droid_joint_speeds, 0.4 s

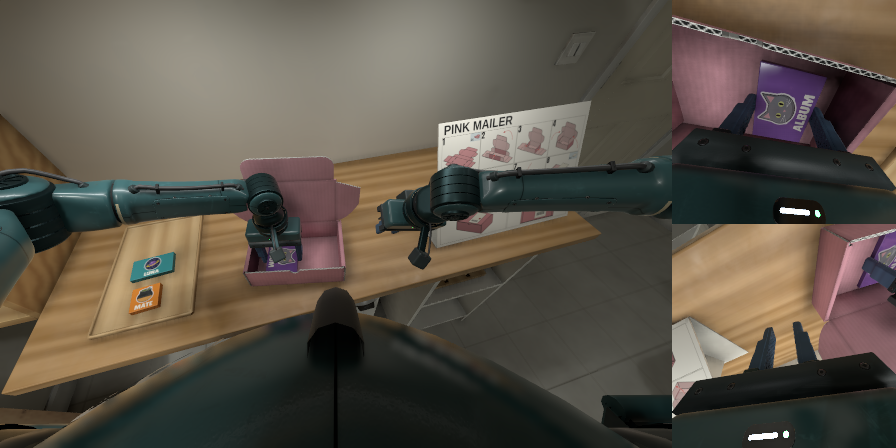R joints 89 47 -107 123 56 -57 81, 445 -113 114, 41 25 -88, -16 97 20, 26. L joints 75 35 -99 99 74 -74 72, 436 132 17, 1 0 -100, -7 100 0, 74. Torso joints 468. Base. Head 0 50. Camera 106 0 531, 64 0 -77, 0 -100 0

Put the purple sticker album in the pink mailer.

[0.00, 0.00, 0.00, 0.00, 0.00, 0.00, 0.00, 0.76, 0.00, 0.00, 0.00, -0.01, 0.00, 0.01, -0.01, 0.23, -0.001, 0.000, 0.000, 0.000, 0.00, 0.00]
